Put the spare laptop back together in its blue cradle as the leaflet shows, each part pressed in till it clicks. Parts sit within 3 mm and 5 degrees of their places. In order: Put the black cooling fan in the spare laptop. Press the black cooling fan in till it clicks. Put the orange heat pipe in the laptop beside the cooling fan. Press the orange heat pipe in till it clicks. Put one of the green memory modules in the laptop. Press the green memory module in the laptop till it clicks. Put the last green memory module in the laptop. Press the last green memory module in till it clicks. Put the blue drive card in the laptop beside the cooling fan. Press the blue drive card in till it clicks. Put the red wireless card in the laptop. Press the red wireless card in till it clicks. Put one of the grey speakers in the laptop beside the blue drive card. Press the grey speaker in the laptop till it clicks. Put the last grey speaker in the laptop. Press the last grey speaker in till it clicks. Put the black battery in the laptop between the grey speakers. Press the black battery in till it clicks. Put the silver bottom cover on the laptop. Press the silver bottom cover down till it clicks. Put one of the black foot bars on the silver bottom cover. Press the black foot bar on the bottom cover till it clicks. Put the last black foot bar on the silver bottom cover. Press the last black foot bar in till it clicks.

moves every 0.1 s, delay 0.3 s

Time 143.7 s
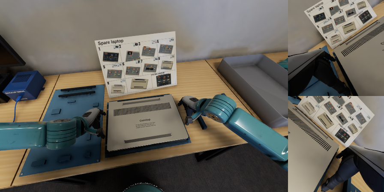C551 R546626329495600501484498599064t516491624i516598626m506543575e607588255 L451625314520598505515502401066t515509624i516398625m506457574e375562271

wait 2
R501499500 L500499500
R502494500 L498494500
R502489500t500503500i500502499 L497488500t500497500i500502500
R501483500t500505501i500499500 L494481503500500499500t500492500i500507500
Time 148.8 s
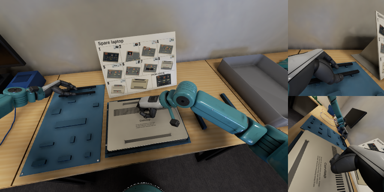C551 R499618322487599505408486536000t531554585i517553626m506544583e589586277 L401623363578562512515500401011t515472625i516435626m506457574e376568268

R500512499t499499499
R501516500t499499499i500499500 L500504500
R501516500 L500511500e506511502
R501517499 L501513500e508514502
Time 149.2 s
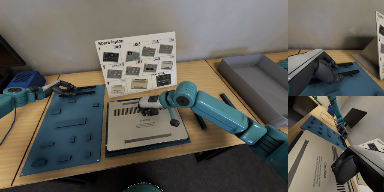C551 R499618322487599505408486536000t522545581i517549625m506544575e589587276 L401623363578562512515500401011t515472625i516435626m506457574e376568268

R503518498 L501511500e506511502
R504520498499500498500 L500506501e503505501
R504520498
L500501501
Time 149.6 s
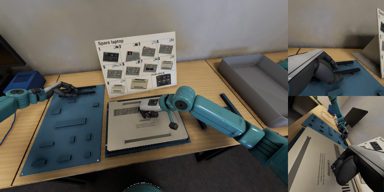C551 R499623323485599506408484536000t521544581i518546624m506544575e589588275 L401627363578561512515500401011t515472625i516435626m506457574e378571269

Ri499503501 Lt500498500i500502500
Lt500494500i500506500
Ri499504501
Ri499505502 Lt500494500i501506500
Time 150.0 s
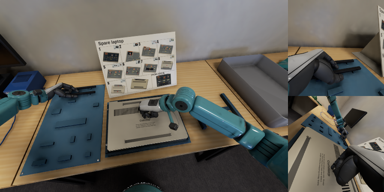C551 R499623323484599507408483536000t521544580i518545624m506544575e589589275 L401628364578561512515500401011t515472625i516435626m506457574e379573270

Lt500495500i501506500
Ri499505502 Lt500495500i501506500
Lt500497498i500504498
Ri499506502 Lt500493497i501508497m500500498
